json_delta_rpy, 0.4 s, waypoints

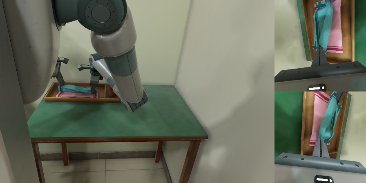R 693 -223 49, 43 10 -89, 90 -12 42, 2. L 764 -38 66, 41 -18 -89, -90 5 -43, 1. Base. Camera -385 -221 591, 86 -23 -45, -21 -97 9

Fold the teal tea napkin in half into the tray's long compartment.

{"right": {"position": {"x": -9.2, "y": -0.6, "z": -16.3}, "rotation": {"roll": -0.9, "pitch": 0.1, "yaw": 0.0}, "grip": 0.19}, "left": {"position": {"x": -22.8, "y": 5.3, "z": -30.3}, "rotation": {"roll": 0.7, "pitch": -0.1, "yaw": 0.5}, "grip": 0.19}}
